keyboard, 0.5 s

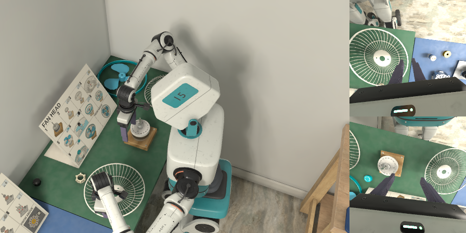R -140 1435 1030, 0 100 1, -29 1 -96, 91. L -209 1511 667, 0 100 0, -9 0 -100, 28. Base. Camera 1622, 4 79 61, 100 -5 0

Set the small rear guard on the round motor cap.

R> a37 f58 s81 q9 x67 L> f30 x1
